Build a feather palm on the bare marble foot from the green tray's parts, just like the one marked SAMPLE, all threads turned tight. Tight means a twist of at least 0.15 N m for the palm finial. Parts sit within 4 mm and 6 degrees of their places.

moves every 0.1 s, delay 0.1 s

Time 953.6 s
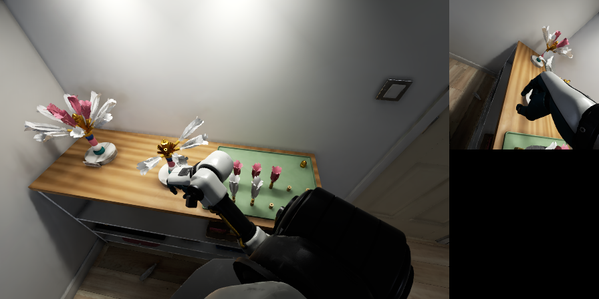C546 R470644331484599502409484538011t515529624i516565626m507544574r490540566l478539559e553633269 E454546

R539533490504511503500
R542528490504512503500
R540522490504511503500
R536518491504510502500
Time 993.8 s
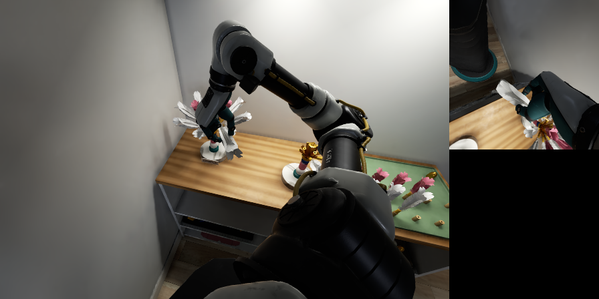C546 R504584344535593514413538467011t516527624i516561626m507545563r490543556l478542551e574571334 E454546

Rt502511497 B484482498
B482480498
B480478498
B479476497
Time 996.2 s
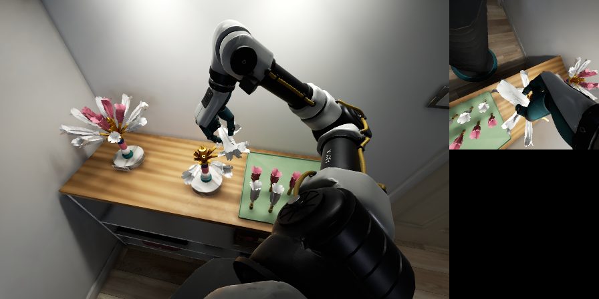C546 R504584344535593515413537467011t516527624i516561626m507545563r490543556l478542551e570571334 E454546

B475472497
B476473497
B478475497
B479477497
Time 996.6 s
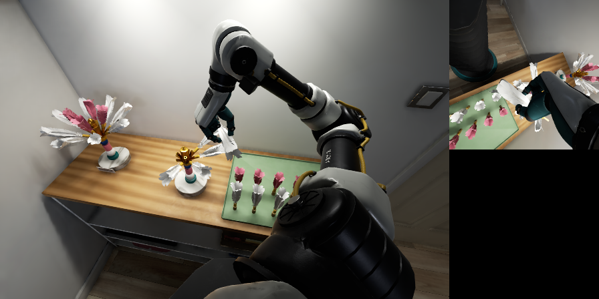C546 R504584344534593515413537467011t516527624i516561626m507545563r490543556l478542551e572572335 E454546

B481479498
B483481498
B484483498
B486485498
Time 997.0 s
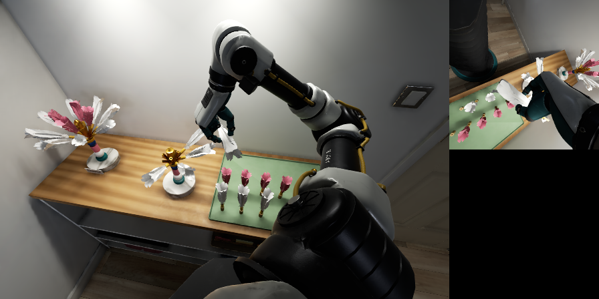C546 R504584344535593515413538467011t516527624i516561626m507545563r490543556l478542551e572572335 E454546

B488487499
B490489499
B492491499
B495494499
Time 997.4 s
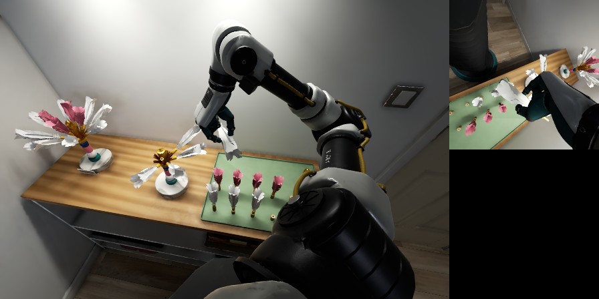C546 R504584344534593515413537467011t516527624i516561626m507545563r490543556l478542551e572572335 E454546

B497496500
hold
hold
hold
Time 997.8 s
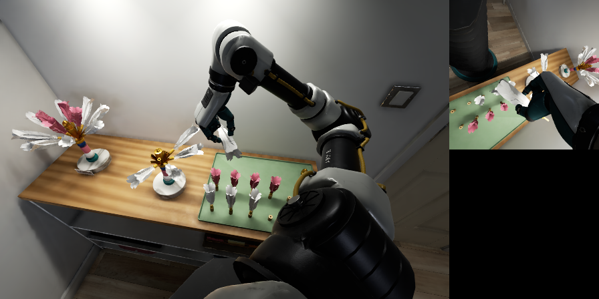C546 R504584344535593515413538467011t516527624i516561626m507545563r490543556l478542551e573572335 E454546

hold
hold
hold
R500504503500499500500
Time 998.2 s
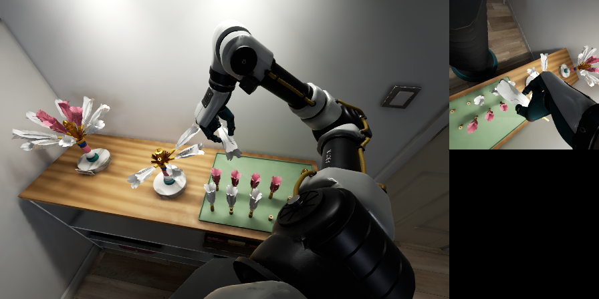C546 R504584344535593515413538467011t516527624i516561626m507545563r490543556l478542551e573571335 E454546

R500511509499498499500
R502521516499497499500
R504530523498496499500
R508538528498496499500
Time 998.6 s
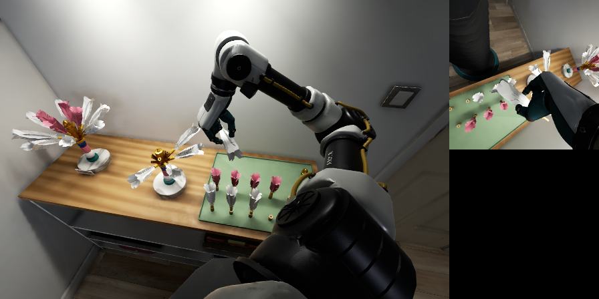C546 R506593351535592514415538463011t516527624i516561626m507545563r490543556l478542551e576572333 E454546

R510543530498495500500
R513544529499495500500
R515544528499495501500
R517544527499495502500
